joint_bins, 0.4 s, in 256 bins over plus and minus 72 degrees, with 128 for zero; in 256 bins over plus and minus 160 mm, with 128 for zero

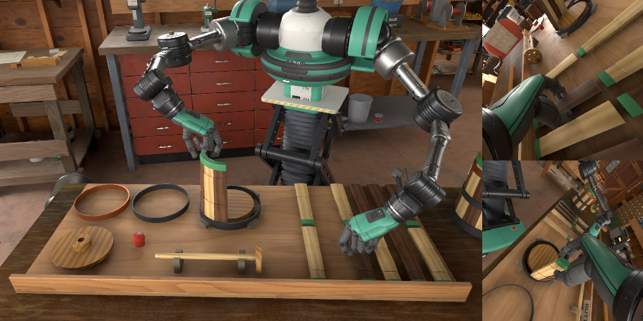R joints 91 28 -83 59 122 -88 -88, 551 -98 960, 1 3 -100, -46 89 2, 30, tips 15 26 125, 22 71 126, 5 71 126, -10 40 66, -21 39 60. L joints 45 51 -41 68 95 -67 -70, 541 332 788, 0 0 -100, -42 91 0, 29, tips 16 -25 124, 24 -69 125, 6 -69 125, -10 -40 63, -21 -39 56. Torso joints 256. Base. Camera 1251 368 1440, -76 -39 -52, -45 90 -1

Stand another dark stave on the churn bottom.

128 128 128 128 128 128 128 86 128 129 128 129 127 128 128 127 128 128 128 128 128 128 128 128 128 128 128 128 128 128 37 128 128 128 128 128 128 128 129 128 128 128 126 128 128 126 128 128 128 128
